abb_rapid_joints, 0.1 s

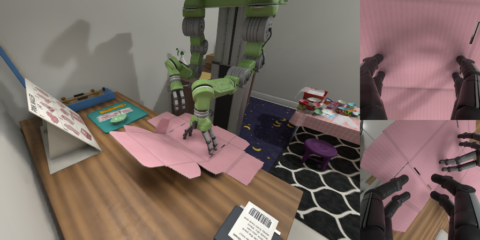R joints -14 -38 52 104 59 -106 1, 432 0 857, 33 53 -78, 50 60 62, 39, tips 18 -28 147, 18 28 147, -18 28 147, -18 -27 147. L joints 2 -16 79 38 44 -126 -47, 523 213 794, -1 1 -100, -1 100 1, 126, tips 18 73 147, 18 -73 145, -18 -77 145, -18 73 147. Torso joints 645. Base. Camera 1000 551 1287, -60 -59 -54, -69 72 -1
T_ROB_R: MoveAbsJ [-14.3,-37.8,52.2,103.7,59.2,-105.8,1.2], vmax, fine, tool0;
T_ROB_R: g_MoveTo 39.4;
T_ROB_R: Set_thumb [18.4,-27.5,146.7];
T_ROB_R: Set_index [18.4,27.9,146.8];
T_ROB_R: Set_middle [-18.4,27.7,147.0];
T_ROB_R: Set_ring [-18.4,-27.2,146.8];
T_ROB_L: MoveAbsJ [1.9,-15.7,79.3,37.6,43.7,-125.5,-47.1], vmax, fine, tool0;
T_ROB_L: g_MoveTo 126.1;
T_ROB_L: Set_thumb [18.0,73.0,146.7];
T_ROB_L: Set_index [18.4,-72.8,144.8];
T_ROB_L: Set_middle [-18.4,-76.8,145.0];
T_ROB_L: Set_ring [-18.4,73.4,146.8];
Set_torso [645.4];
Set_base [0.0,0.0,0.0];

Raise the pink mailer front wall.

T_ROB_R: MoveAbsJ [-23.1,-40.7,51.0,109.1,48.3,-104.4,0.6], vmax, fine, tool0;
T_ROB_R: g_MoveTo 39.6;
T_ROB_R: Set_thumb [18.4,-27.3,146.7];
T_ROB_R: Set_index [18.4,27.3,146.8];
T_ROB_R: Set_middle [-18.4,27.9,147.0];
T_ROB_R: Set_ring [-18.4,-26.5,146.7];
T_ROB_L: MoveAbsJ [2.3,-15.0,78.1,36.9,43.7,-125.0,-48.1], vmax, fine, tool0;
T_ROB_L: Set_thumb [17.5,72.3,146.4];
T_ROB_L: Set_index [18.4,-70.2,147.8];
T_ROB_L: Set_middle [-18.4,-70.5,147.7];
T_ROB_L: Set_ring [-18.4,73.6,147.0];
Set_torso [644.6];
Set_base [0.0,-0.1,0.0];
